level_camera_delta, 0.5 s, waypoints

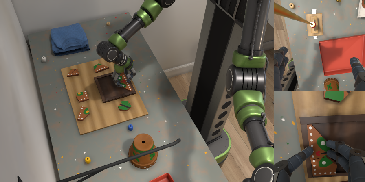R -59 1122 975, -1 100 -1, -92 -1 -40, 27, tips 0 -21 144, 12 22 147, -12 23 147. L 243 906 268, -2 100 0, -98 -2 -22, 126, tips 0 75 145, 12 -74 147, -12 -74 147. Base. Camera 1164, 0 77 63, 100 0 0

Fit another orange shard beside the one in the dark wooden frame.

R500500500500500500512t500493501i500505500m500505500 L500500500 B500500500
